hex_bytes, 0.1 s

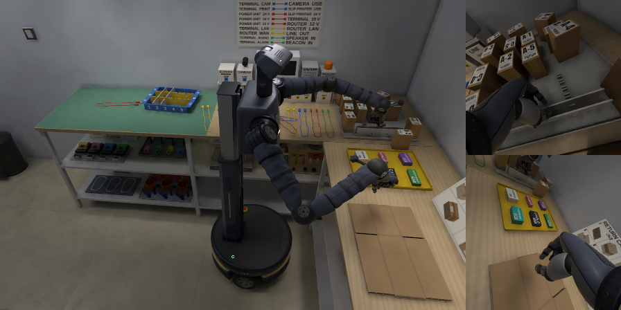R 585 936 926, 5 100 2, 76 -6 64, 4, tips 16 33 125, 16 60 126, 6 44 74, -10 40 66, -21 39 60. L 849 1032 1541, 25 96 -12, 1 -12 -99, 3, tips 15 -33 125, 16 -60 125, 7 -43 74, -10 -41 66, -21 -39 60. Base. Camera 1091, -2 62 78, 100 3 0

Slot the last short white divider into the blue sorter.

800800800800800800F6880080080080080080080080080080080080080080080080080C802800800800FFF800800800800800800800800800800800800800800800800800800
